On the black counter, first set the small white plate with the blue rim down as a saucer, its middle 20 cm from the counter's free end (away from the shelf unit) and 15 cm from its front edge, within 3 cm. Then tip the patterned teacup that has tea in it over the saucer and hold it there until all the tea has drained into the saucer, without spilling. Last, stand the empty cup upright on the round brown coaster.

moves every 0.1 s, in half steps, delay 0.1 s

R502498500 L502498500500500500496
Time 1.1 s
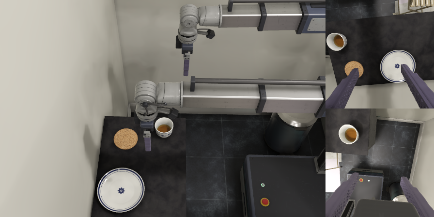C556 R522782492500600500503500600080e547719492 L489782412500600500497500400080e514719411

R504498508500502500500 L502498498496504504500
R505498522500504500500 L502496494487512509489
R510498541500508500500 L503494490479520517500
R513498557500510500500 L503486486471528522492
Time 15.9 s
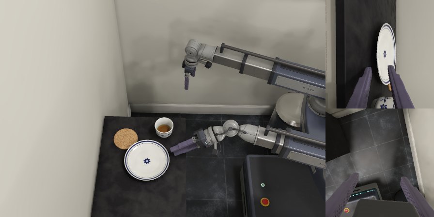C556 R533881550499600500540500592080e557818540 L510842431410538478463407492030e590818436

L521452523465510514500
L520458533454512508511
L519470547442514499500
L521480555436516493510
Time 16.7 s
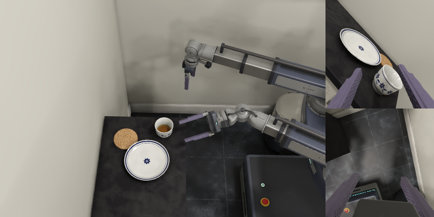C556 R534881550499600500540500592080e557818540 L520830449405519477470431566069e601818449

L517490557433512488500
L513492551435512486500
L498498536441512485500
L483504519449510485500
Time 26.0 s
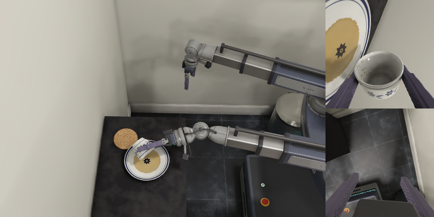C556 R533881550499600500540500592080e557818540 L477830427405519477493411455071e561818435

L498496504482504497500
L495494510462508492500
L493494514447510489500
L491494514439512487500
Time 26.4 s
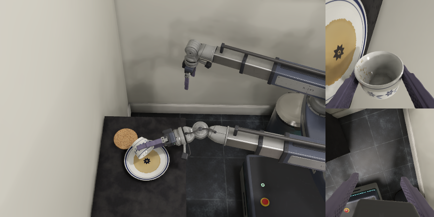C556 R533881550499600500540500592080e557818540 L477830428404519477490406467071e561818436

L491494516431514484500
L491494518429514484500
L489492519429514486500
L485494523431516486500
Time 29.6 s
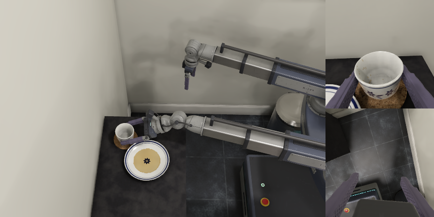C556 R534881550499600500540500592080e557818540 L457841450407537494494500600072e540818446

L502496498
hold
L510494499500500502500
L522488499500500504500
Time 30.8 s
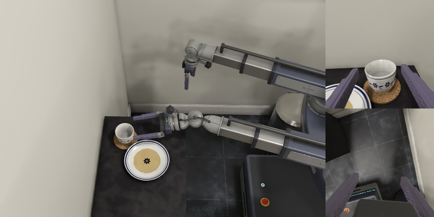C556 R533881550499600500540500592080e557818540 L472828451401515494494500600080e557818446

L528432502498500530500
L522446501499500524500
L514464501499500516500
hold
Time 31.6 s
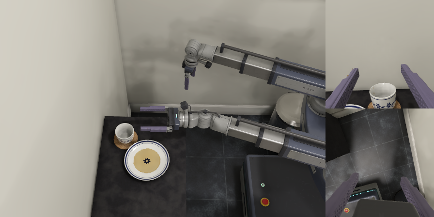C556 R533881550499600500540500592080e557818540 L478813451401491494494500600080e564818447

hold
hold
hold
hold
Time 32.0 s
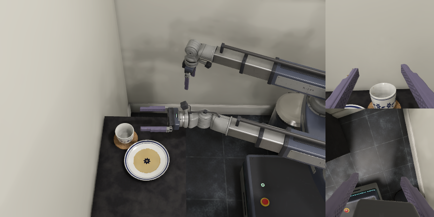C556 R533881550499600500540500592080e557818540 L478813451401491494494500600080e564818447

hold
hold
hold
hold
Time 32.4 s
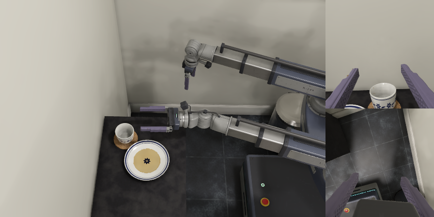C556 R533881550499600500540500592080e557818540 L478813451401491494494500600080e564818447

hold
hold
hold
hold
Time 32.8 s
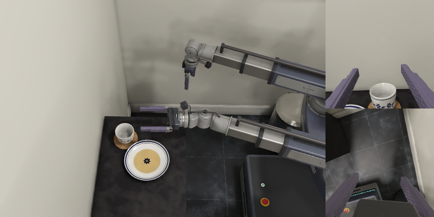C556 R533881550499600500540500592080e557818540 L478813451401491494494500600080e564818447

done
